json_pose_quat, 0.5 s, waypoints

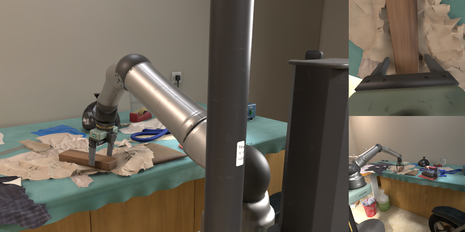R 750 -22 37, 18 9 -98, 47 -88 1, 97. Base. Camera -357 448 470, 78 -58 -22, -59 -81 1
{"arm": {"position": [0.750, -0.022, 0.037], "rotation": [0.021, -0.966, -0.240, -0.096], "gripper": 0.097}, "base": [0.000, 0.000, 0.000]}

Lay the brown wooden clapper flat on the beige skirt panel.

{"arm": {"position": [0.718, -0.023, 0.133], "rotation": [0.021, -0.966, -0.240, -0.097], "gripper": 0.110}}
